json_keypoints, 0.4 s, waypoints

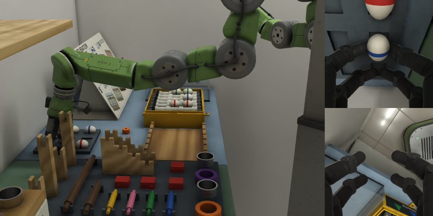R 450 -331 988, 0 0 -100, -97 24 0, 34, tips 18 -25 147, 18 25 147, -18 25 147, -18 -25 146. L 528 501 874, 17 15 -97, -68 73 0, 25, tips 19 19 146, 18 -22 146, -18 -8 142, -18 8 142. Base. Camera -457 1001 1363, 67 -65 -34, -70 -71 -2
{"right": {"points": [450.6, -330.6, 1108.1, 476.5, -337.5, 988.1, 424.0, -324.6, 988.2], "thumb": [18.4, -25.2, 147.0], "index": [18.4, 25.0, 146.9], "middle": [-18.4, 24.8, 146.5], "ring": [-18.4, -25.0, 146.4]}, "left": {"points": [507.8, 482.8, 991.5, 512.3, 517.2, 874.4, 542.9, 484.3, 874.6], "thumb": [18.5, 19.2, 146.2], "index": [18.4, -21.7, 146.1], "middle": [-18.4, -8.4, 142.3], "ring": [-18.4, 8.5, 142.3]}, "base": [0.0, 0.0, 0.000]}

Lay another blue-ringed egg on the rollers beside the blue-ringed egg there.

{"right": {"points": [450.5, -330.4, 1108.3, 476.5, -337.2, 988.2, 423.8, -324.3, 988.3], "thumb": [18.4, -25.3, 147.0], "index": [18.4, 25.1, 146.9], "middle": [-18.4, 25.4, 146.5], "ring": [-18.4, -25.1, 146.4]}, "left": {"points": [505.2, 442.8, 1046.6, 514.8, 471.9, 929.6, 535.5, 449.6, 929.7], "thumb": [18.5, 11.1, 144.4], "index": [18.4, -9.9, 143.2], "middle": [-18.4, -9.6, 143.1], "ring": [-18.4, 9.7, 143.1]}, "base": [0.0, 0.1, 0.000]}
